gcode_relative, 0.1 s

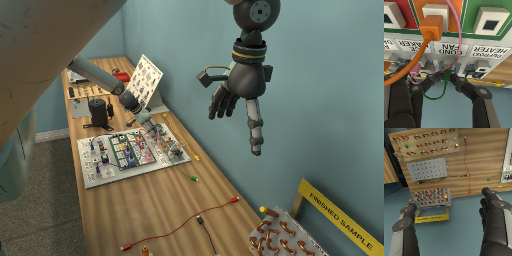R 540 -148 522, 0 0 -100, 0 100 0, 126, tips 0 -75 145, 23 74 147, 0 74 147, -23 74 147. L 550 613 62, 55 -4 -83, -1 100 -5, 8, tips 0 12 141, 23 -76 146, 0 -14 145, -23 -75 146. Base. Camera 262 -539 807, 34 78 -53, 92 -38 5

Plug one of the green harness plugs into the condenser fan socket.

T1 G91 G1 X-0.5 Y0.0 Z0.2
T2 G91 G1 X-1.3 Y0.6 Z-2.1 A-0.7 B-1.4 C-0.3 S0.0
T2 M100 (thumb) 0.0 5.3 4.3
T2 M100 (middle) 0.0 -6.9 7.1
